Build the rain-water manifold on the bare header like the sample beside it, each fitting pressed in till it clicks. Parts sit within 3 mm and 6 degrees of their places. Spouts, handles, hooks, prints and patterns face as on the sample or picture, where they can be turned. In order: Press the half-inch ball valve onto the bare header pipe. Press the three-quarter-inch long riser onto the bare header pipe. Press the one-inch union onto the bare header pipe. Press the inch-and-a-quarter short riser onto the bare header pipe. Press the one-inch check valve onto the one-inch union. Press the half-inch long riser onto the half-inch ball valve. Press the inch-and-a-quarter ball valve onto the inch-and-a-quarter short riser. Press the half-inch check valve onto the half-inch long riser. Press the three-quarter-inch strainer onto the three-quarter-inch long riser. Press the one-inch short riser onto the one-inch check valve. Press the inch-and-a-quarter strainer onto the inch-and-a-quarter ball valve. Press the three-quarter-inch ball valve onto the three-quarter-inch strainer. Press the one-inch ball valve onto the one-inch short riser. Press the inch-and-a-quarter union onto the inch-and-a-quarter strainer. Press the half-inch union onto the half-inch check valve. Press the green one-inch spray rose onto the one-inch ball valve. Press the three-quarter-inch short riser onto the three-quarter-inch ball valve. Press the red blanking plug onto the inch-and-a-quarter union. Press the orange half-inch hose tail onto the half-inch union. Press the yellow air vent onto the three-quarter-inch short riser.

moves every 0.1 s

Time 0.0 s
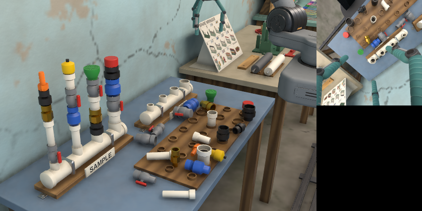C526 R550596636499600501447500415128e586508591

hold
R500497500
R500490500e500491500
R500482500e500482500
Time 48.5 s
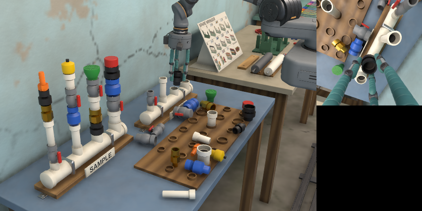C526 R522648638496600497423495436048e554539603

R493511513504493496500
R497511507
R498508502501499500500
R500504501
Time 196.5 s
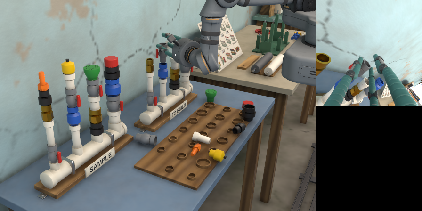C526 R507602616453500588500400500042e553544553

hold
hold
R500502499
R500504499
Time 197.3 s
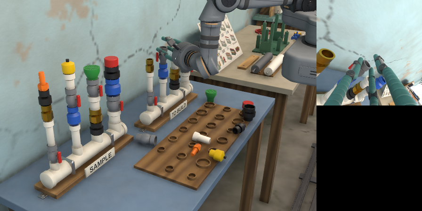C526 R507606616453500588500400500042e552548553

hold
R500501500
hold
hold
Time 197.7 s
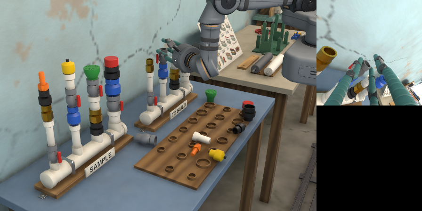C526 R507607616453500588500400500042e552549553

R500500500500500500513
hold
hold
hold
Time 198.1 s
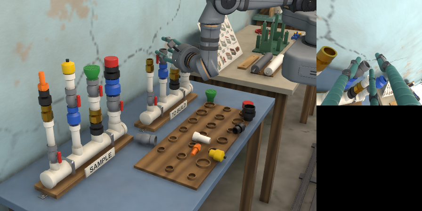C526 R507607616453500588500400500055e552549553

hold
hold
R502500497
R504500493
R507500487500499499500
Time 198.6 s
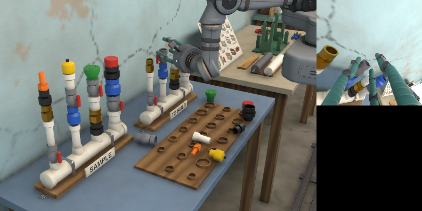C526 R508607614452500588499400500055e552549551

R510499481500497497500
R510499482501495494500
R506498489501493491500
R502498496502491488500
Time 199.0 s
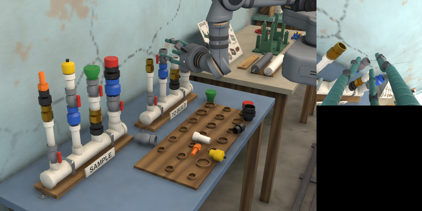C526 R511607607445505583489401499055e555545546

R499499499502489487500
R498499500501488486500
R498497501501488486500
R498497501500487487500
